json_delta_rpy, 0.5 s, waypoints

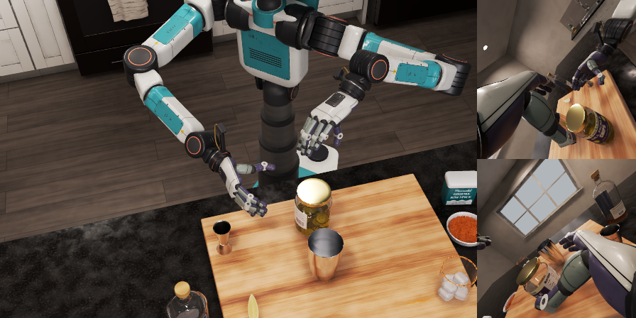R 530 272 173, -36 91 -18, 93 37 0, 93, tips 15 -18 118, 21 111 114, 4 113 118, -13 113 115, -28 109 93. L 430 358 279, 41 8 -91, -84 42 -35, 93, tips 15 10 122, 22 -104 119, 4 -105 123, -13 -106 120, -28 -101 98. Camera 1380 782 1380, -55 -38 -74, -52 85 -5

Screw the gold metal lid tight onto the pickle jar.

{"done": true}
